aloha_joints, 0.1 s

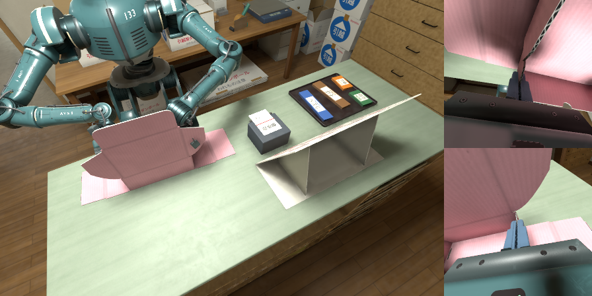R joints 64 39 -91 117 3 -77 -90, 533 -119 76, 87 1 -49, 0 -100 -1, 2. L joints 76 26 -84 80 98 -100 57, 438 114 52, -40 -2 -92, 4 -100 0, 2. Torso joints 353. Base. Camera 1021 106 695, -58 16 -80, 33 94 -6
[1.327, 0.455, -1.472, 1.397, 1.704, -1.753, 1.001, 0.02, 1.125, 0.686, -1.588, 2.038, 0.058, -1.344, -1.563, 0.02, 0.353, 0.000, 0.000, 0.000]

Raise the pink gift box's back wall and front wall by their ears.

[1.327, 0.454, -1.471, 1.396, 1.705, -1.753, 1.000, 0.20, 1.110, 0.686, -1.598, 2.033, 0.010, -1.339, -1.541, 0.00, 0.353, 0.000, 0.000, 0.000]
